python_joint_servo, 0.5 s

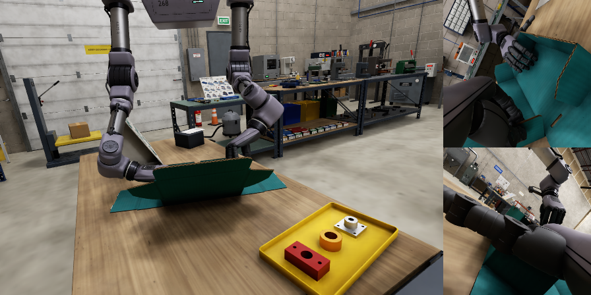R joints 7 3 48 73 -75 -123, 305 -89 -3, 3 47 -88, 5 88 47, 59, tips 123 11 37, 24 85 125, 5 86 124, -14 86 121, -36 86 109. L joints -9 -4 91 41 -66 -109, 379 128 74, 39 -6 -92, -2 100 -7, 0, tips 14 -39 124, 21 -51 124, 5 -51 126, -11 -52 122, -28 -49 109. Torso joints 687. Base. Camera 1075 19 378, -95 8 -30, 11 99 -7
right.servo_j([0.117, 0.051, 0.829, 1.282, -1.313, -2.148])
right.gripper.move(0.059)
right.move_thumb(0.123, 0.011, 0.037)
right.move_index(0.024, 0.085, 0.125)
right.move_middle(0.005, 0.086, 0.124)
right.move_ring(-0.014, 0.086, 0.121)
right.move_little(-0.036, 0.086, 0.109)
left.servo_j([-0.153, -0.061, 1.594, 0.722, -1.152, -1.903])
left.gripper.move(0.000)
left.move_thumb(0.014, -0.039, 0.124)
left.move_index(0.021, -0.051, 0.124)
left.move_middle(0.005, -0.051, 0.126)
left.move_ring(-0.011, -0.052, 0.122)
left.move_little(-0.028, -0.049, 0.109)
torso.move(0.687)
base.move(0.000, 0.000, 0.000)

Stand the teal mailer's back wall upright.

right.servo_j([0.128, 0.047, 0.788, 1.283, -1.300, -2.173])
right.gripper.move(0.057)
right.move_thumb(0.124, 0.012, 0.038)
right.move_middle(0.005, 0.080, 0.128)
right.move_ring(-0.015, 0.087, 0.122)
right.move_little(-0.036, 0.085, 0.110)
left.servo_j([-0.269, -0.048, 1.627, 0.848, -0.966, -2.137])
left.move_thumb(0.019, -0.070, 0.109)
left.move_index(0.020, -0.037, 0.117)
left.move_middle(0.005, -0.038, 0.118)
left.move_ring(-0.010, -0.044, 0.118)
torso.move(0.686)
